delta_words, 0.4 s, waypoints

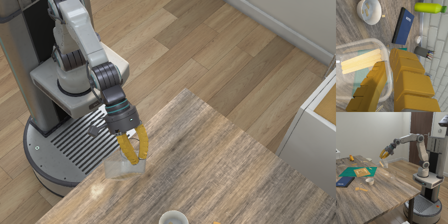R -44 1084 525, 36 66 -66, 56 -71 -42, 5. Camera 1352, 3 85 53, 100 -4 0

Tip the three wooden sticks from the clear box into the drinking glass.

R right 3 up 8 away 33 tipnear 13 ccw 6 tipright 1 close 5
